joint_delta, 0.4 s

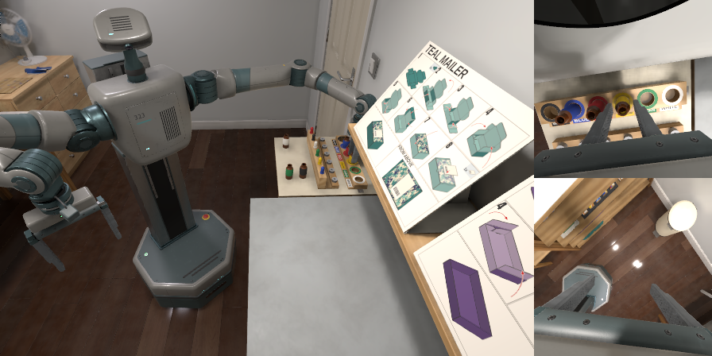R joints -24 120 31 127 -66 76 -132, 436 -372 235, 0 0 -100, 0 -100 0, 128. L joints 88 73 -95 74 91 -83 49, 563 669 57, 0 0 -100, 75 -67 0, 48. Torso joints 647. Base. Camera 1061 -334 856, -55 51 -66, 68 73 0

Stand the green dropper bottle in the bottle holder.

L530545523663489449619500 B500500500
